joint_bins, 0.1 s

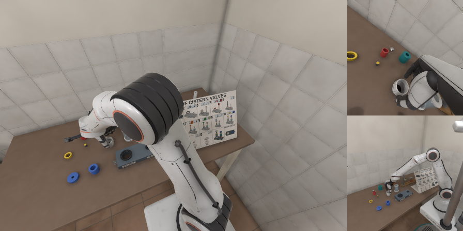R joints -34 22 112 -63 28 75, 604 296 58, 0 0 -100, 100 -1 0, 42, tips 21 22 177, 21 110 178, 9 62 106, -14 57 94, -30 56 85. Torso joints 519. Base. Camera 16 126 737, 64 -28 -71, -40 -92 0

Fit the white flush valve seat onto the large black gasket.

128 129 128 125 127 131 64 128 129 128 128 127 128 128 128 128 128 128 128 128 128 128 128 128 128 128
